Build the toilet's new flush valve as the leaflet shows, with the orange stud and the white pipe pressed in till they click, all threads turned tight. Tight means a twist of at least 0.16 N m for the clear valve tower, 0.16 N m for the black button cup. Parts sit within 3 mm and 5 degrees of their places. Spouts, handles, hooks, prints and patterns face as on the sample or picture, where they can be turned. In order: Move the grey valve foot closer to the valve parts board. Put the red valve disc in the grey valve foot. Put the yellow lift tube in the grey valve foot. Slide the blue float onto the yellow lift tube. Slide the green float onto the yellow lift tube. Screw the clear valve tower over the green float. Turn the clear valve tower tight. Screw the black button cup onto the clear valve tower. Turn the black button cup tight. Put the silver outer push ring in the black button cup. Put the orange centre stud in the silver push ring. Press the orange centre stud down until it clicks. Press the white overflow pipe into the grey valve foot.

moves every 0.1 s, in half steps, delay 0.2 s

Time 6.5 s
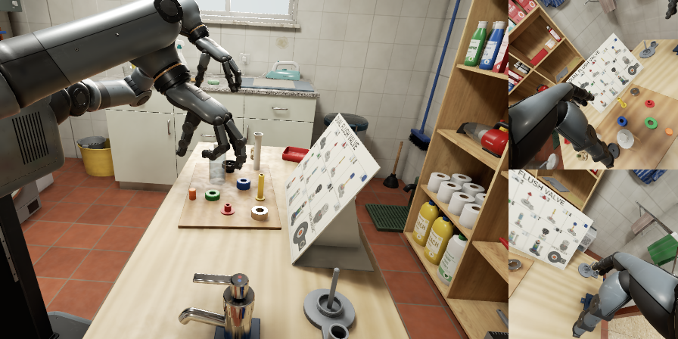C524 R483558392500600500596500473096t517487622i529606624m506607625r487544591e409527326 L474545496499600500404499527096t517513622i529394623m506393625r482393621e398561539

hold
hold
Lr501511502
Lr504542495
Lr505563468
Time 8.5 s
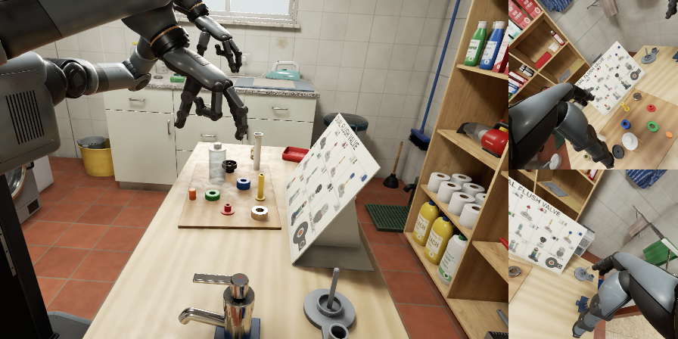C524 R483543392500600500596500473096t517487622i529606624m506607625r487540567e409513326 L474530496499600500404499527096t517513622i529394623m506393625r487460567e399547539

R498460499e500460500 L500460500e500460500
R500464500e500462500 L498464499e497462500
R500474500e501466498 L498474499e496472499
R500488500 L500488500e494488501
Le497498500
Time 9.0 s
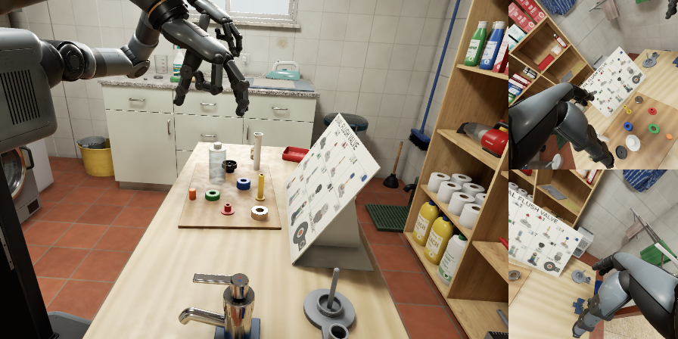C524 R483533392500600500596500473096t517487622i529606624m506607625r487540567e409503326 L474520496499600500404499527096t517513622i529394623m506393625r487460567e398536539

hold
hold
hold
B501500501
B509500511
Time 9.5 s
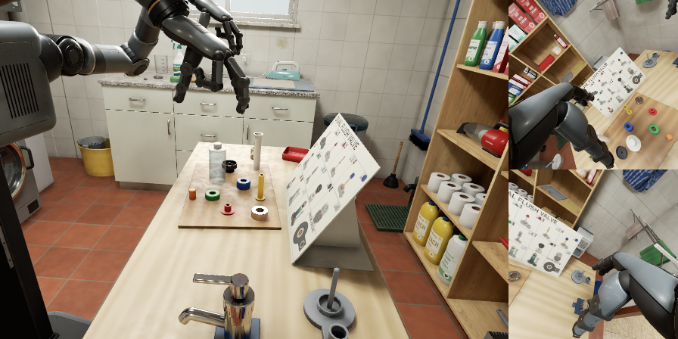C524 R483532392500600500596500473096t517487622i529606623m506607625r487540567e409500326 L474519496499600500404499527096t517513622i529394623m506393625r487460567e398535539

L500500500 B522501528
L506504502 B534501546
R514508505 B540502553
B538502549
B528501537
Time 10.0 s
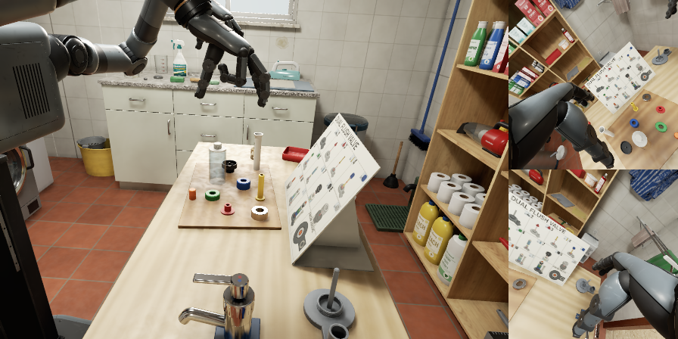C524 R495532403500600501598500483096t517487622i529606623m506607625r487540567e424500329 L476519506500600500402500518096t517513622i529394623m506393625r487460567e397535540

B514500516
R483490493 L485490494
L487490491
hold
hold
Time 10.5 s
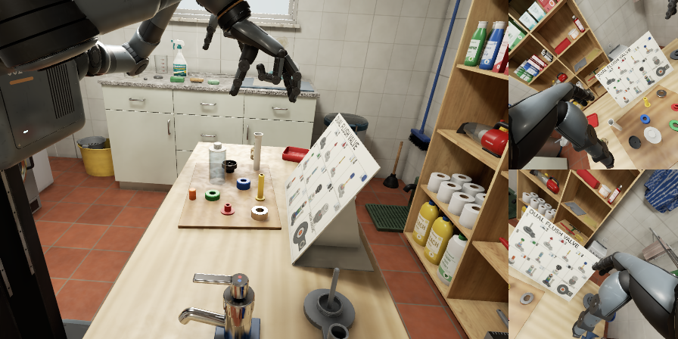C524 R507532415500600500600500492096t517487622i529606623m506607625r487540567e447500336 L478519516499600500400499509096t517513622i529394623m506393625r487460567e396535543

hold
hold
hold
hold
hold
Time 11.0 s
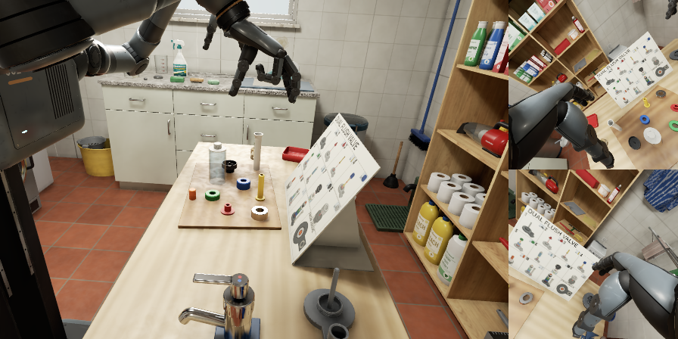C524 R507532415500600500600500492096t517487622i529606623m506607625r487540567e446500336 L478519516499600500400499509096t517513622i529394623m506393625r487460567e396535543

R509516487500502500500t500502501i500499501m500498500
R517534473500506500500t500507502i499493501m500493500
R525552451500510500500t500511502i499489501m500488500
R532564437500512500500t500510501i499486501m500488500
R535574429500512500500t500512500i499488500m500488500
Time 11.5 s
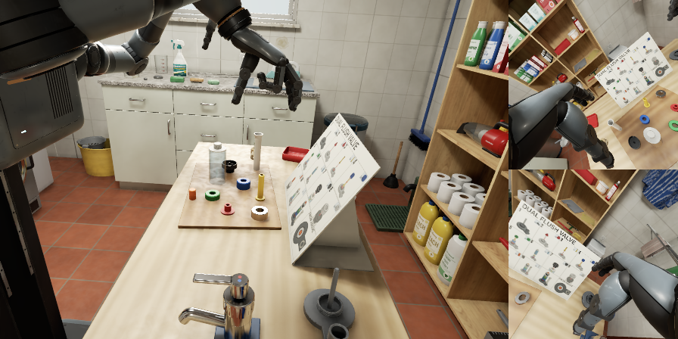C524 R509537411500600500599500489094t517491623i529601625m506602625r487540567e446502334 L478519516499600500400499509096t517513622i529394623m506393625r487460567e396535543

R537576431500512500500t500510500i499489500m500488500
R538578433500514500500t500510500i499489500m500488500
R538576433500514500500t500512500i500495500m500489500
R536576432500512500500i500495500m500495500
R535576429501514498500t500502500i500496500m500496500
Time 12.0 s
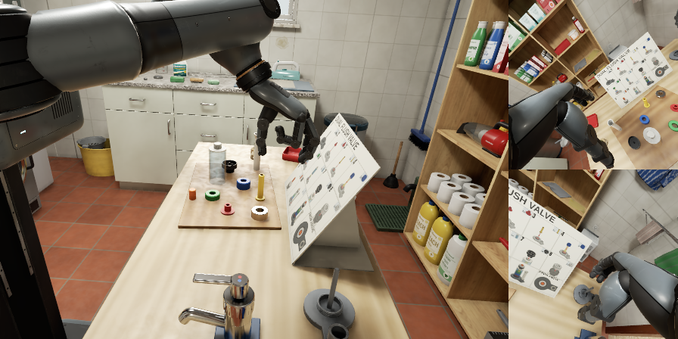C524 R519558392499600500597501477058t517508624i527582625m506583625r487540567e443510325 L478519516499600500400499509096t517513622i529394623m506393625r487460567e396535543

R535576429501514498500t500502500
R536576432500514500500t500507499i500496499m500495499r500500499
R536576435500514500500t500501500i500499500m500499500r500500501
R536578435500512500500t499500500i500501500m500501500r500500501
R535578434500512500500t500498500
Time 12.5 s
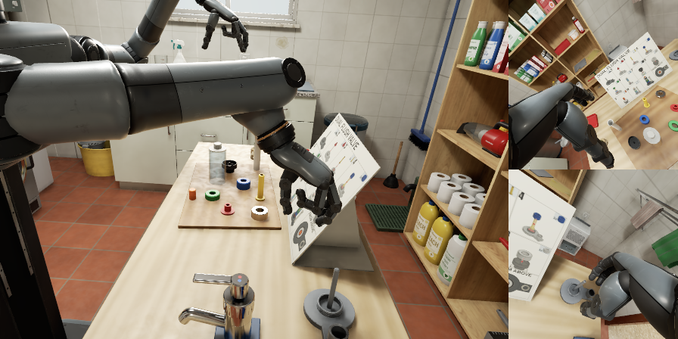C524 R528579372499600501593501464042t517518624i526576624m506576624r487540566e441519320 L478519516499600500400499509096t517513622i529394623m506393625r487460567e396535543

R535578434500514500500
R535578434500514497500r500500499
R534576438500512497500
R528568446500512500500
R522554459500512500500
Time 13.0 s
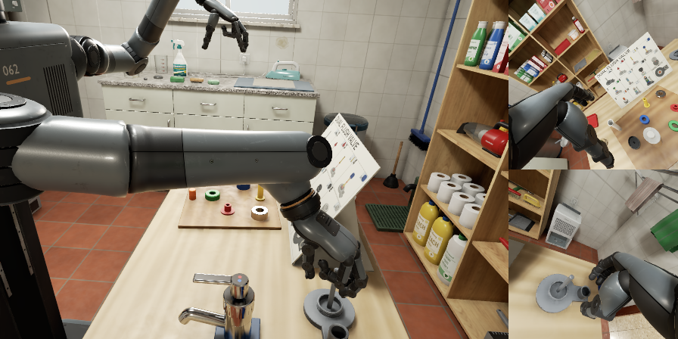C524 R538601354499600501588501453045t517516624i526578625m506578624r487540567e441529321 L478519516499600500400499509096t517513622i529394623m506393625r487460567e396535543

R514538473501510498500
R508524486500506497500
R503512495498504499500
R500502500500504500500
R500498500
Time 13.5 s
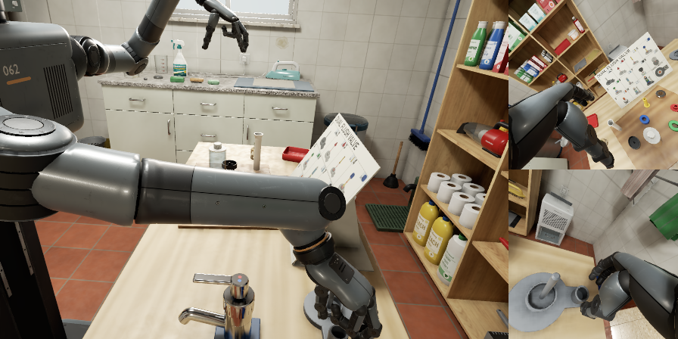C524 R542613346500600501584501446045t517516624i526578625m506578624r487540566e443536326 L478519516499600500400499509096t517513622i529394623m506393625r487460567e396535543

hold
hold
hold
R501510506
R503522510
R501530508
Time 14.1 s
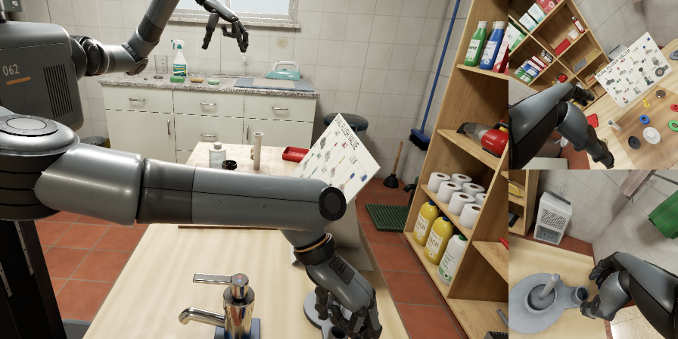C524 R543613346500600501583501444045t517516624i526578625m506578624r487540566e443536327 L478519516499600500400499509096t517513622i529394623m506393625r487460567e396535543

R502528504t500503500i500497500m500497500
R500522500t500508500i499492500m500492500
R500514500t500502500i500497500m500497500
R500508500t500510498i500496499m500496499r500500499
R500502500t500501500i500498500m500498500r500500501
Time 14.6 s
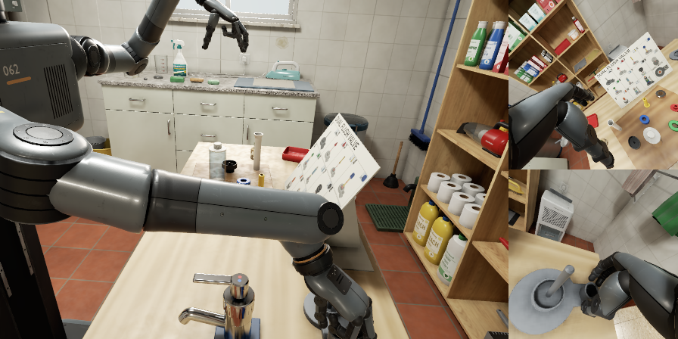C524 R543620347499600501583501445036t517521624i526573625m506573625r487540566e444539330 L478519516499600500400499509096t517513622i529394623m506393625r487460567e396535543

R500500500498500499500t500503500i500496500m500496500r500500501
Rt500497501m500496501
Rt500499500m500498500
R500498500t501514497i500494499m500495498r500500498
R500486500t502528491i499488496m500489495r500500497
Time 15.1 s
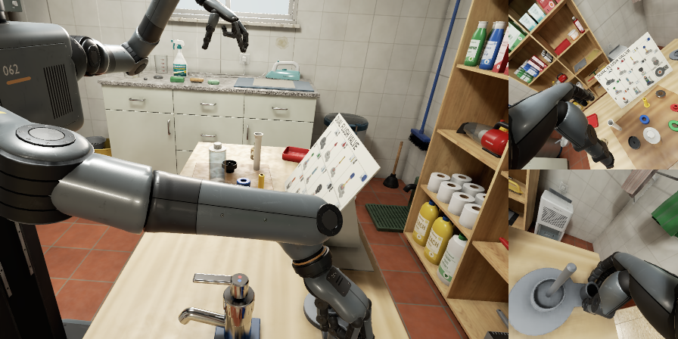C524 R543620347500600500583500445030t517522624i526569625m506569625r487540567e444540331 L478519516499600500400499509096t517513622i529394623m506393625r487460567e396535543

R499466502500498500500t503535487i499484494m500485493
R496436502t503532488r500500497
R491412506502496501500t504532488i499482495m500484494r500500497
R475404521i499483495r500500497
R456414538500496500500m500485495r500500497
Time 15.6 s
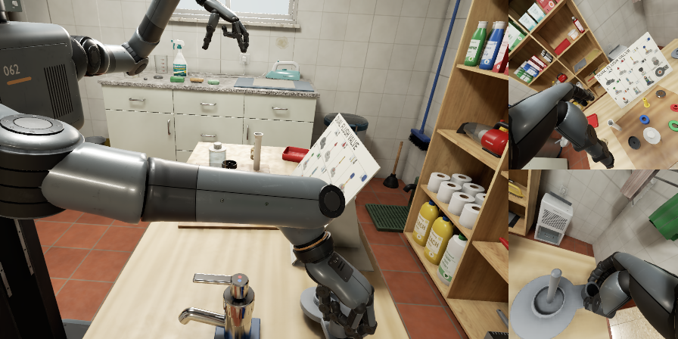C524 R543611348500600500584500445025t515526623i525567624m506568623r487540563e444536328 L478519516499600500400499509096t517513622i529394623m506393625r487460567e396535543

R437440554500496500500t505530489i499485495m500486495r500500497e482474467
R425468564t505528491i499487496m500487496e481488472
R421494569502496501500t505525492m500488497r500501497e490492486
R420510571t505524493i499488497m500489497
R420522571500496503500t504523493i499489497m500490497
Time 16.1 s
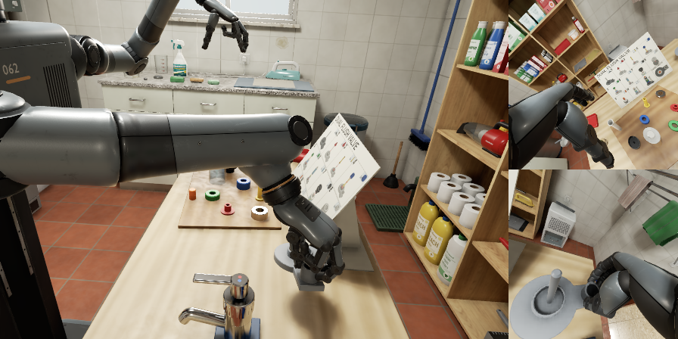C524 R528595361500600500585500448025t516526623i525567624m506567623r487540559e439527318 L478519516499600500400499509096t517513622i529394623m506393625r487460567e396534543

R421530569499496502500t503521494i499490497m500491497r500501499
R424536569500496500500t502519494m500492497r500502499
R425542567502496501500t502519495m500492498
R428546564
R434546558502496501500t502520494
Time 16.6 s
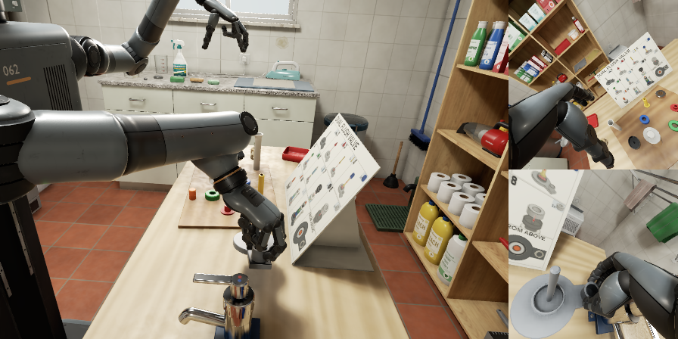C524 R507602380500600500587500452026t517525623i525568624m506567624r486543556e439528318 L478519516499600500400499509096t517513622i529394623m506393625r487460567e396534543

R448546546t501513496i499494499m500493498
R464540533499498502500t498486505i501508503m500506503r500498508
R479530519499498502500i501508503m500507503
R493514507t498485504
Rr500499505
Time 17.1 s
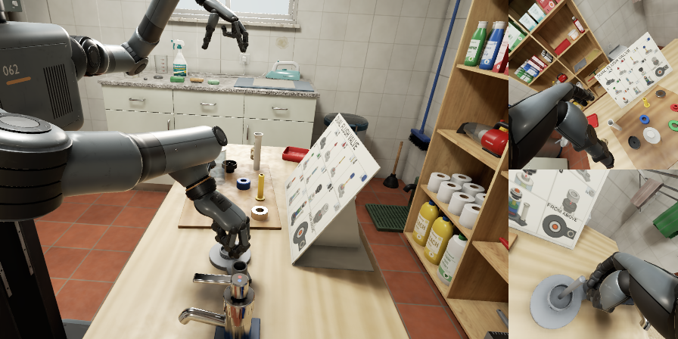C524 R492614393499600500589501454008t518538621i525562624m506562623r487542560e442535324 L478519516499600500400499509096t517513622i529394623m506393625r487460567e396535543

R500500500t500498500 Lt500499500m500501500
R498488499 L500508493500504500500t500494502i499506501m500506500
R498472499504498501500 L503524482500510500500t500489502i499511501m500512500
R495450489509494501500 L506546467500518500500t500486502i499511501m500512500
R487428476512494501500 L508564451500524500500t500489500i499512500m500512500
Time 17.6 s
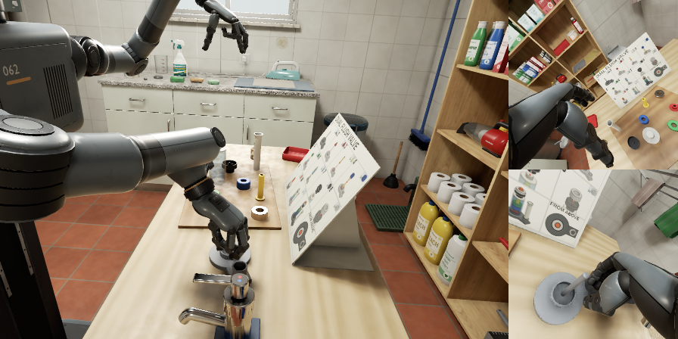C524 R492613393499600501589501454022t517528624i525566625m506566625r487540567e442535325 L478521515499600500401499511096t517510623i529398625m506397625r487460567e396535543

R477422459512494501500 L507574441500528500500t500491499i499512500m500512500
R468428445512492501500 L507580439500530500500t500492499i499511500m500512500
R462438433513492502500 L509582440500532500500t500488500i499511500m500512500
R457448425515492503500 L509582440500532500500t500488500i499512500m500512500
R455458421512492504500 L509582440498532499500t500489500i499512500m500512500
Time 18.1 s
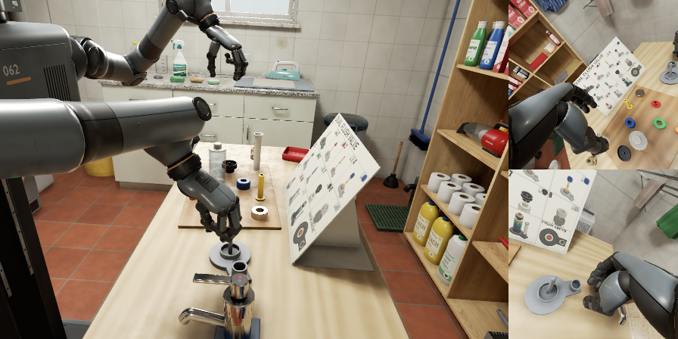C524 R486595384498599512592506461022t517528624i525566625m506566625r487540567e432524310 L480540500499600500406499535059t517492623i527417625m506417625r487460567e394544542

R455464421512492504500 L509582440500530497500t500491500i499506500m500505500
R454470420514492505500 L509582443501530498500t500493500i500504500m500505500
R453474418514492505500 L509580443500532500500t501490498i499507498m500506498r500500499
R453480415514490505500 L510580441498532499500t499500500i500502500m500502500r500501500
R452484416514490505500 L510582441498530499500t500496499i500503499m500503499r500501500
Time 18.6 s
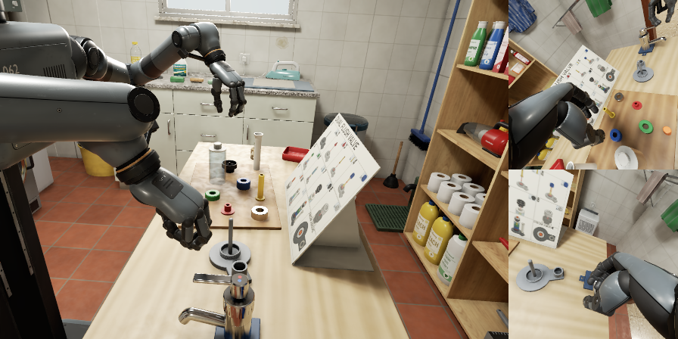C524 R473584363494597524594513469022t517528624i525566625m506566625r487540567e402511293 L483563484499600501421499562031t517477624i526430625m506429625r487460567e394551539

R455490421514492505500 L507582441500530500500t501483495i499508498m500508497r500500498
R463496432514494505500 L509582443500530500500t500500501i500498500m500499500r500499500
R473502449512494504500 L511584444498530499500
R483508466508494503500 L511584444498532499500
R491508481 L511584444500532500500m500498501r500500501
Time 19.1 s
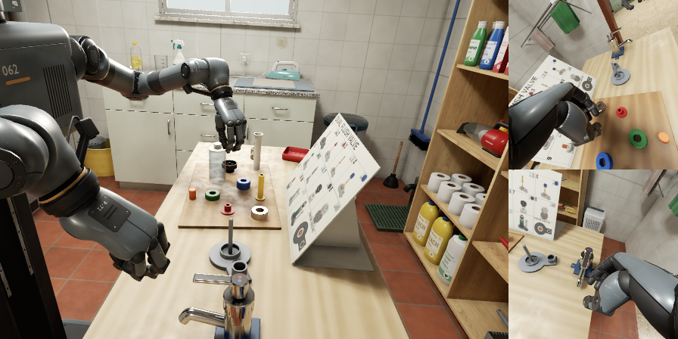C524 R461580342490593535595519477022t517528624i525566625m506566625r487540567e371498294 L485585467499600500443499582017t517468622i525435624m506435623r487460566e400556536

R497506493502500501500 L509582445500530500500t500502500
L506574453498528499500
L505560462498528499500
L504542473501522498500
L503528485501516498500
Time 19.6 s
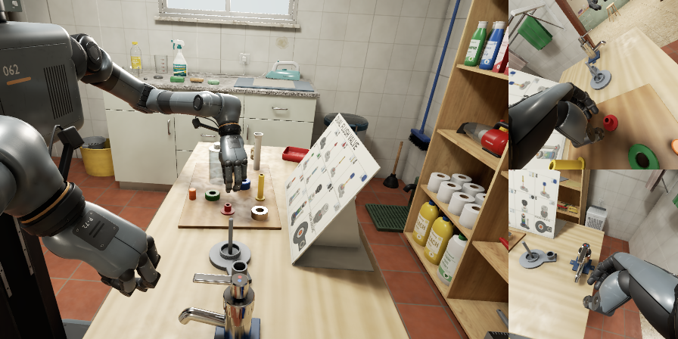C524 R460582339488592537596521480022t517528624i525566625m506566625r487540567e367496295 L487607453499600500469500595028t517475624i526431624m506431624r487459567e409565529

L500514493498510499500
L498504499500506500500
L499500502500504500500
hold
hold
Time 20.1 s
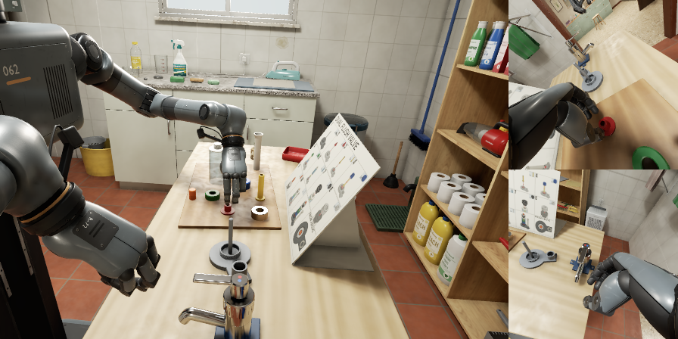C524 R460581339488592537596521480022t517528624i525566625m506566625r487540567e367496295 L488612450500600500481500598028t517476624i526431624m506431624r487459567e413567525

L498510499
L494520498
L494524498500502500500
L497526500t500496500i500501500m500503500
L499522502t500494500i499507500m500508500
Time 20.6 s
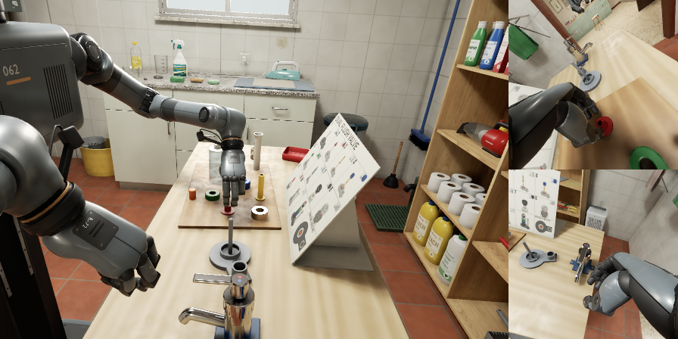C524 R460581339488592537596521480022t517528624i525566625m506566625r487540567e367496295 L487615450500600500481500598028t517476624i526431624m506431624r487459567e413568525

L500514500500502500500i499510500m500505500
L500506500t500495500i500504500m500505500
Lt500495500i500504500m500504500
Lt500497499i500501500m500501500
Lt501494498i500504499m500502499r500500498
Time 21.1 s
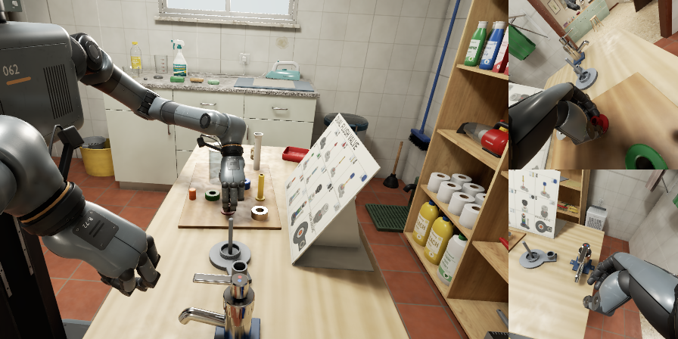C524 R460581339488592537596521480022t517528624i525566625m506566625r487540567e367496295 L487619450500600500483500599015t517470624i525438625m506438625r487459567e412569524

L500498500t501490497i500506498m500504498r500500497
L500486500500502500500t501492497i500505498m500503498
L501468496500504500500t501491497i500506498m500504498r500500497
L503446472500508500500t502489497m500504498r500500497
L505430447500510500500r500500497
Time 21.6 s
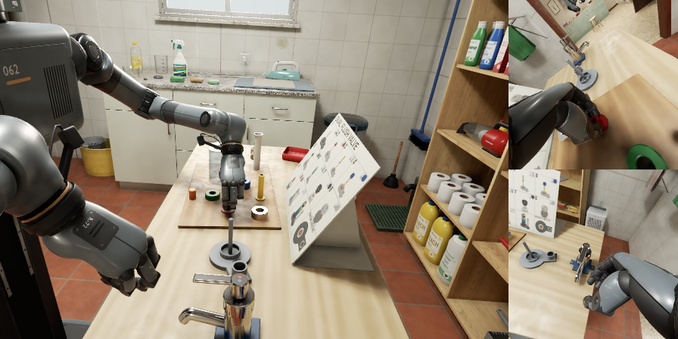C524 R460581339488592537596521480022t517528624i525566625m506566625r487540567e367496295 L487617450500600500484500599012t517468623i525439624m506439624r487459564e413569524

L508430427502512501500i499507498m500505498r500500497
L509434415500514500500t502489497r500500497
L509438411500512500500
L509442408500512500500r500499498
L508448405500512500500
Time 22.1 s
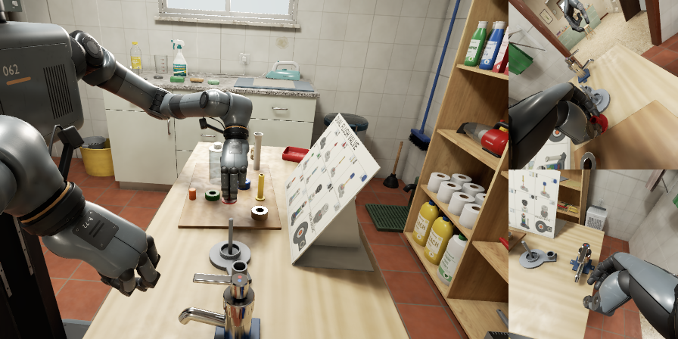C524 R460581339488592537596521480022t517528624i525566625m506566625r487540567e367496295 L489599432500600500495500600011t517467623i525439624m506440624r487459559e425566518

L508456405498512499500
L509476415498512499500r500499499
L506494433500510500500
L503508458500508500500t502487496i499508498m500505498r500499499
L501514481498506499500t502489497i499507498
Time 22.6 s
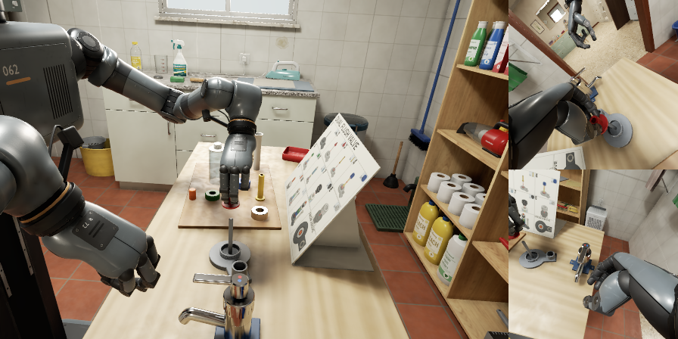C524 R460582339488592537596521480022t517528624i525566625m506566625r487540567e367496295 L491589408500600501506499600011t517467623i525439624m506440624r487458557e442564501

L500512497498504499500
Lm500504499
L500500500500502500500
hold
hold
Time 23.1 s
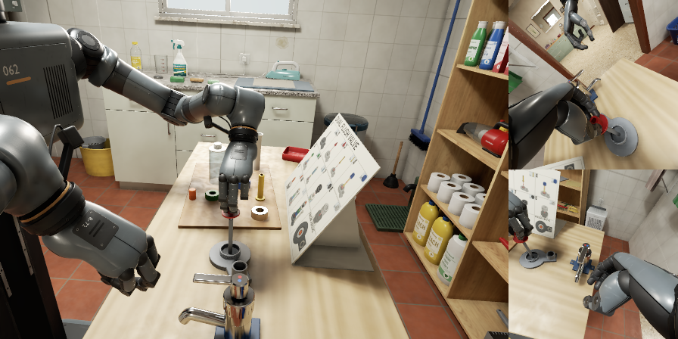C524 R460581339488592537596521480022t517528624i525566625m506566625r487540567e367496295 L491591404500600500511499599011t517467623i525439624m506440624r486457557e444564496

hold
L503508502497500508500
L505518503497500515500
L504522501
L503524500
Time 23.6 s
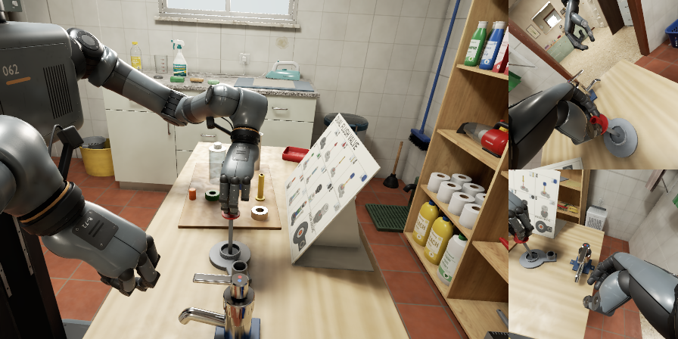C524 R459581339488592537596521480022t517528624i525566625m506566625r487540567e367496295 L491592404496600499511501599011t517467623i525439624m506440624r486457557e444564496

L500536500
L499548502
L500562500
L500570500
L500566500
